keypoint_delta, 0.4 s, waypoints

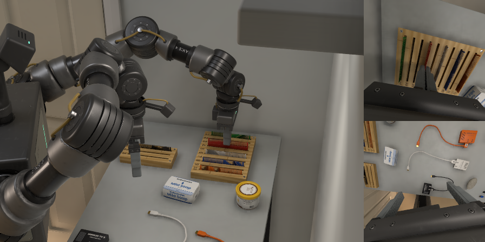R -132 853 1142, 0 100 0, 13 0 -99, 110. L 111 1079 1516, 0 100 0, -23 0 -97, 2. Base. Camera 1992, -1 55 83, 100 3 0

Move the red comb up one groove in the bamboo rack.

R500500500 L500511500502501504500500496 B500500500
